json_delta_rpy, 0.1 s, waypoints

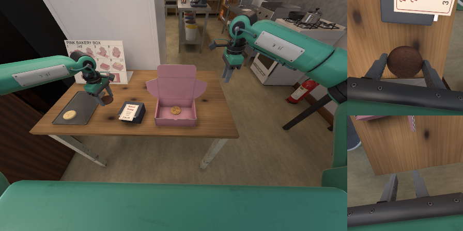R 634 -242 250, -1 -6 -100, 100 -1 -1, 30. L 595 383 133, 1 0 -100, -97 23 -1, 69. Base. Camera 131 3 578, 62 1 -78, 2 -100 0

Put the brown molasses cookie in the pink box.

{"right": {"position": {"x": -0.1, "y": -0.2, "z": -0.4}, "rotation": {"roll": 0.0, "pitch": 0.1, "yaw": 0.8}}, "left": {"position": {"x": -10.9, "y": -83.6, "z": 8.1}, "rotation": {"roll": -0.2, "pitch": -0.2, "yaw": -1.6}, "grip": 0.61}}
